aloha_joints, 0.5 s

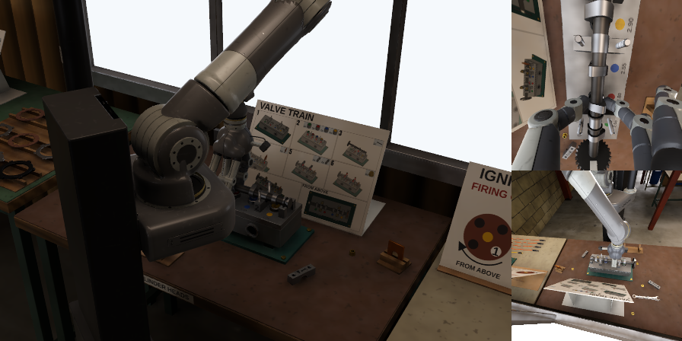R joints -7 55 48 118 -77 50 -125, 359 331 136, -4 -4 -100, -86 -51 5, 21, tips 0 -24 175, 30 107 171, 0 20 178, -30 94 176. Torso joints 931. Base. Camera -316 -1042 1078, 41 76 -51, 88 -47 0
[-0.120, 0.957, 0.844, 2.064, -1.347, 0.878, -2.187, 0.14, 0.000, -0.024, 0.175, 0.030, 0.107, 0.171, 0.000, 0.020, 0.178, -0.030, 0.094, 0.176, 0.931, 0.000, 0.000, 0.000]

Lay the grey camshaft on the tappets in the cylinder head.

[-0.124, 0.959, 0.838, 2.063, -1.351, 0.873, -2.182, 0.04, 0.000, 0.008, 0.160, 0.030, 0.108, 0.171, 0.000, -0.030, 0.146, -0.030, 0.094, 0.176, 0.931, 0.000, 0.000, 0.000]
